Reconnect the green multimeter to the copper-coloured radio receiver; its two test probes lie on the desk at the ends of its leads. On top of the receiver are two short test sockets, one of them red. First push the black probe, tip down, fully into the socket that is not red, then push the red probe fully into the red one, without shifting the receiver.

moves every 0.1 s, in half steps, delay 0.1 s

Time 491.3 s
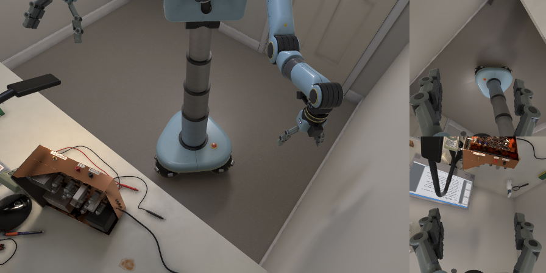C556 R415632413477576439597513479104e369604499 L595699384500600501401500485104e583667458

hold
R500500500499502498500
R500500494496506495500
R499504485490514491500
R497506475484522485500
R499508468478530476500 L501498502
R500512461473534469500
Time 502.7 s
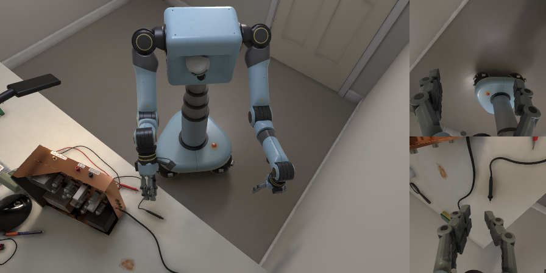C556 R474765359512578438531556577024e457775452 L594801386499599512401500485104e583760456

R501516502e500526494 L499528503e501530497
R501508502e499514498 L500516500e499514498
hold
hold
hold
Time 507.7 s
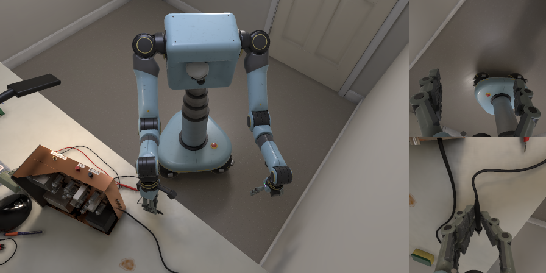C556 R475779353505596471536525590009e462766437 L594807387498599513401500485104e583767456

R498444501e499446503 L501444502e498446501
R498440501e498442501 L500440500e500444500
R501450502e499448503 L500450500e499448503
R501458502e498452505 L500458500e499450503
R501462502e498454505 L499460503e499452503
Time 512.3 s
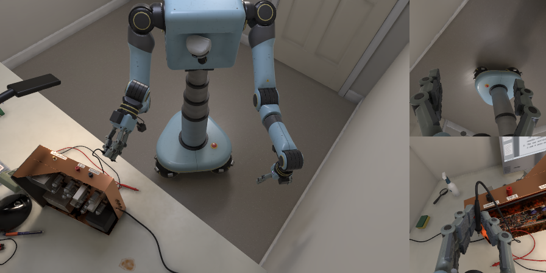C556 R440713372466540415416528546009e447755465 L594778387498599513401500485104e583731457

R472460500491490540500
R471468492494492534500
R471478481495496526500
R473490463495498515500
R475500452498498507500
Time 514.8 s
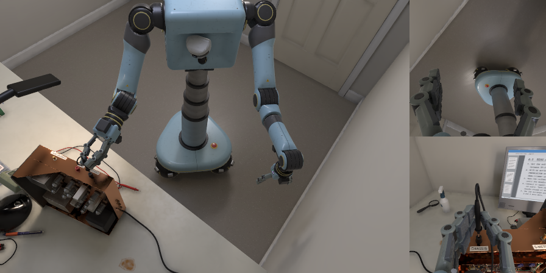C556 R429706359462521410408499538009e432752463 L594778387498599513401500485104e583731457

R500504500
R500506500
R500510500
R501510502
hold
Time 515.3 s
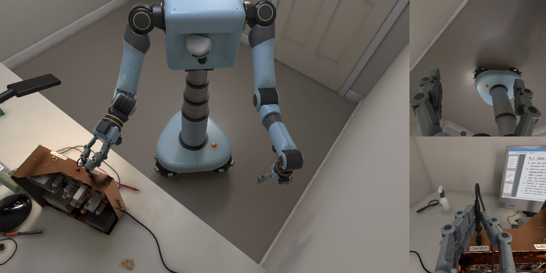C556 R428707359462520410408499538009e432752464 L594778387498599513401500485104e583731457

hold
hold
R500508500
R499512498501500497500
R497516499
R499516498
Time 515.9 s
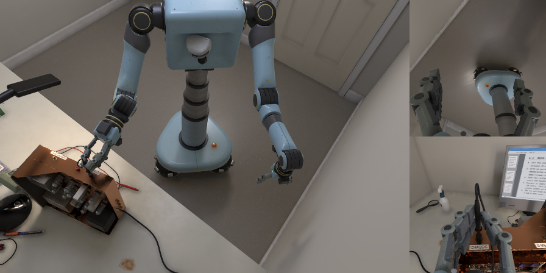C556 R428708359462520410408499538009e432753465 L594778387498599513401500485104e583731457

R499518498
R499520498504500499500
R499520498
hold
R499506498
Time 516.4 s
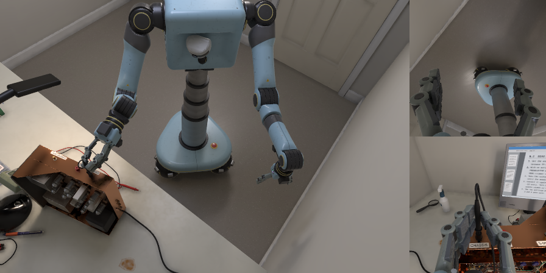C556 R428710359462519409408500538009e432753466 L594778387498599513401500485104e583731457

R499500498
R500498500503500501500
R500496500
hold
R500496500
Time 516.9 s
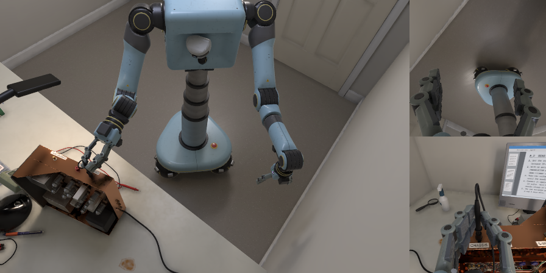C556 R428710359462521410408499538009e432753465 L594778387498599513401500485104e583732457

hold
hold
R500496500500500500515
hold
hold
hold
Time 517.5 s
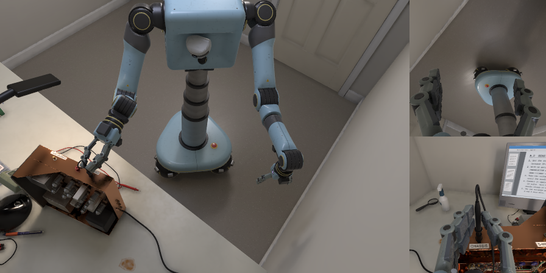C556 R428709359462521410408499538018e432753465 L594778387498599513401500485104e583731457

hold
hold
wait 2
R505500513
R510500526
R516504543499502498500
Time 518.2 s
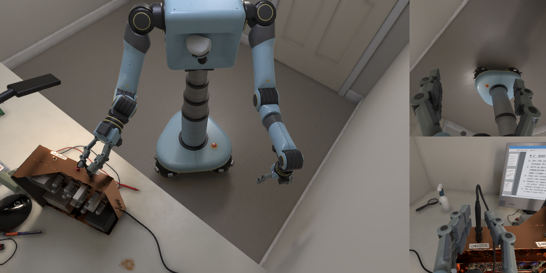C556 R429710359462521410408499539024e433753465 L594778387498599513401500485104e583731457

R522508554500504494500
R522522552503508486500
R520534542506514476500
R516548530508520471500
R514552525509522467500
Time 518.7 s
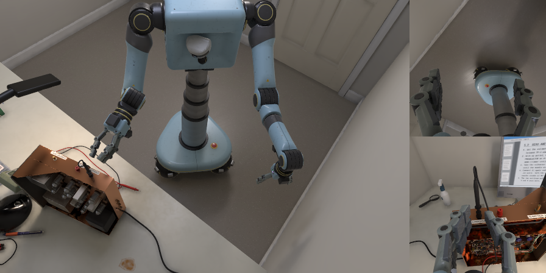C556 R434714370460526412410507543024e440758471 L594778387498599513401500485104e583731457

R512554521511522466500
R512552521511522466500
R512552521511522466500
R512552521511524466500
R512554519511524466500
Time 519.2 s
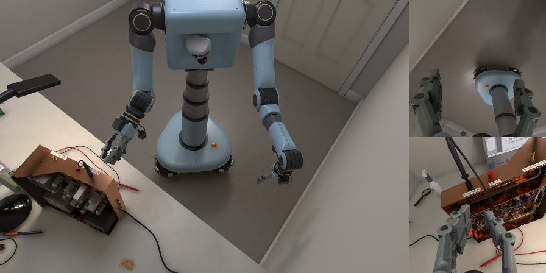C556 R437727376455545423425527560024e452760473 L594778387498599513401500485104e583731457

R512554519510522464500
R512552519508522465500
R511552517509522467500
R512552515511522466500
R511552513511522466500
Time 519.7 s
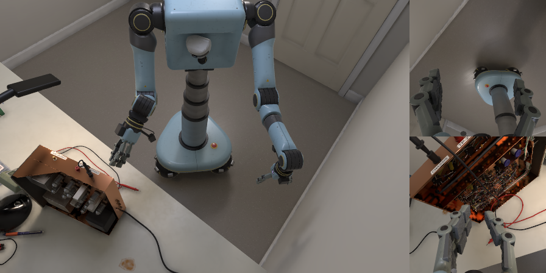C556 R440741380457564436449541575024e454760473 L594778387498599513401500485104e583731457

R511552513510522464500
R511552513510522464500
R511552511510522464500
R511552511509520467500
R511552511509520467500
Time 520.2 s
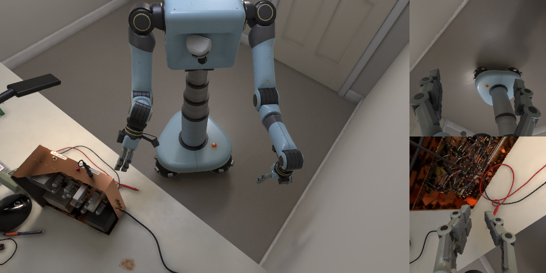C556 R443754383468580449478546586024e449759472 L594778387498599513401500485104e583731457

R510552509510522464500
R509552507510522464500
R509550507510522464500
R511548507509520467500
R508544505508518469500
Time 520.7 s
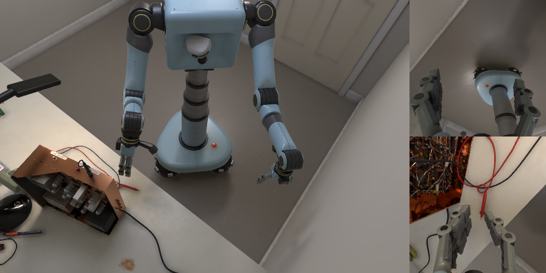C556 R446768385486591461508540591024e439759473 L594778387498599513401500485104e583731457

R506534504506514476500
R503522503504510483500
R503510501
R503504501500502496500
R501498502499500498500
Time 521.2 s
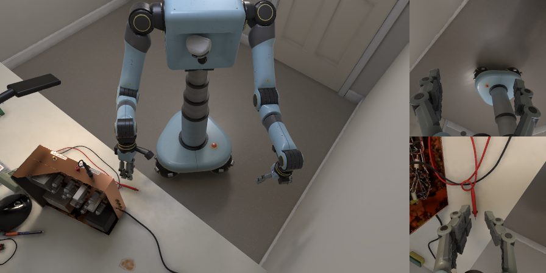C556 R447775386498594466525533591024e433758474 L594778387498599513401500485104e583731457

hold
hold
R500500500
R499502498
R501514491503500501500
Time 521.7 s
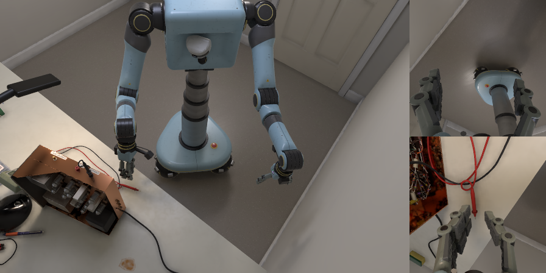C556 R447775386499594466525533591024e433758474 L594778387498599513401500485104e583731457

R501528480508500503500
R501546470512502504500
R500554466513502506497
R499548475
R499534485503500503497
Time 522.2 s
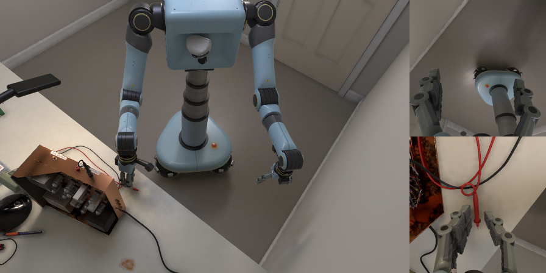C556 R447785380496597474525526593021e438757469 L594778387498599513401500485104e583732457

R497520493
R499514496500500500494
R499508498
R500506500
R500504500500500500486
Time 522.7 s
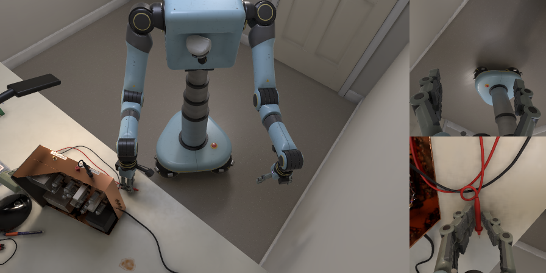C556 R447789378495597475525525593014e440756468 L594778387498599513401500485104e583731457

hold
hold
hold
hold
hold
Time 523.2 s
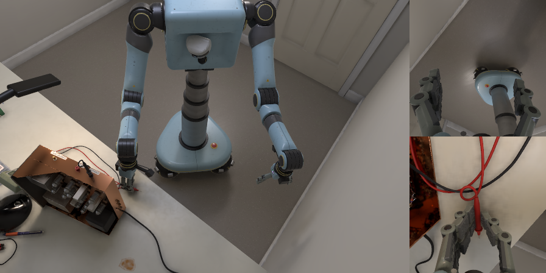C556 R447790378495597475525525594008e440756468 L594778387498599513401500485104e583731457

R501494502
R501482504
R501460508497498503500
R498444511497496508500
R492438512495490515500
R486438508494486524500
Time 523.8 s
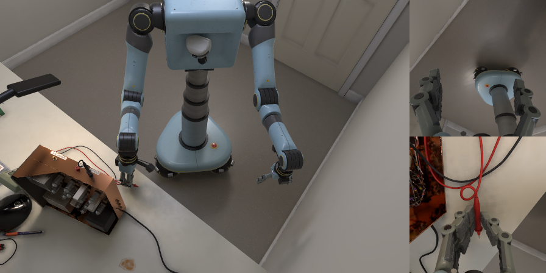C556 R447782380493596473522528593009e440756468 L594778387498599513401500485104e583731457

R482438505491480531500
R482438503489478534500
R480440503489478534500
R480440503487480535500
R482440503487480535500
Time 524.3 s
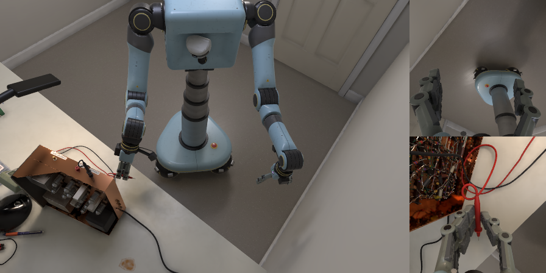C556 R442766381474589462497538592010e444757469 L594778387498599513401500485104e583731457

R481438501487478535500
R481438501488478537500
R478438500488478537500
R480438499487480535500
R480438497487478535500
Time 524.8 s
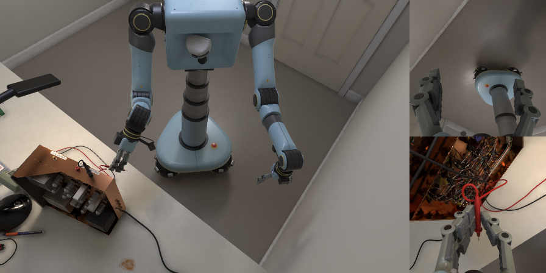C556 R437751381458573447468543585009e449759472 L594778387498599513401500485104e583731457

R480438497487478535500
R479438495489478534500
R479438495489480534500
R478438493487480535500
R480438493487478535500
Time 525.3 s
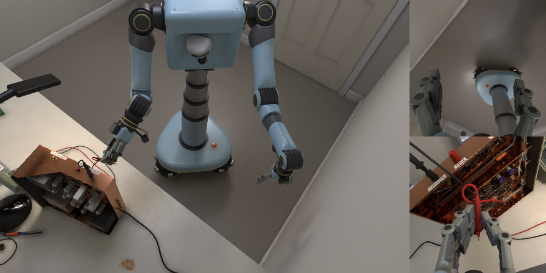C556 R432736380450554432441536572009e448760474 L594778387498599513401500485104e583731457

R480438493487478533500
R479438491487478533500
R479438491487478533500
R477436490487478535500
R477438490487478535500
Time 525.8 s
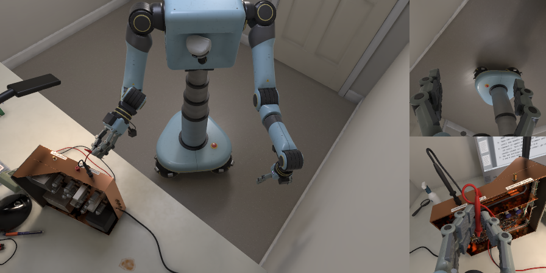C556 R427720378452531418420523556009e437760476 L594778387498599513401500485104e583731457

R479438489487478533500
R481440488489480532500
R479450478491482527500
R477466468493486520500
R475486456495492510500
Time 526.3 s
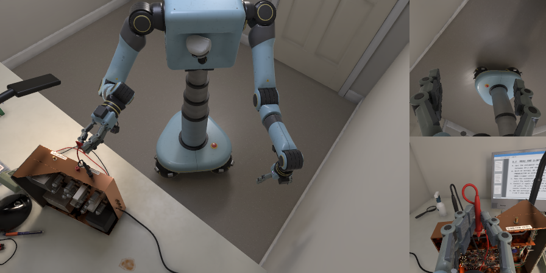C556 R422706373461511409408504540009e415753478 L594778387498599513401500485104e583731457

R476500449498496505500
R483506455
R489506470
R495502487
hold
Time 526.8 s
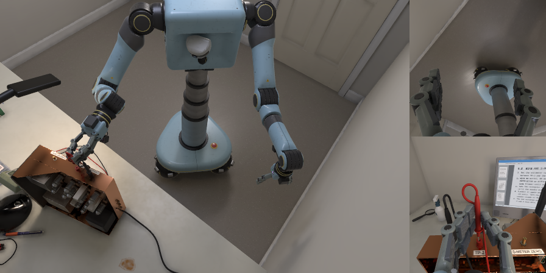C556 R417706363463509408407501537009e410748475 L594778387498599513401500485104e583732457

hold
hold
R501502502493500503500
R501502502486500508500
R500504504482500509500
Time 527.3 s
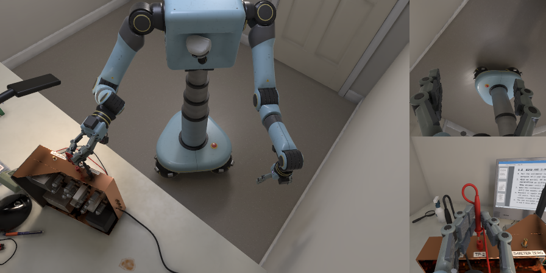C556 R417707363463506407407501537009e411749475 L594778387498599513401500485104e583731457

R501504504486500508500
R501504504491500505500
R501506502
R501506502
R501508502
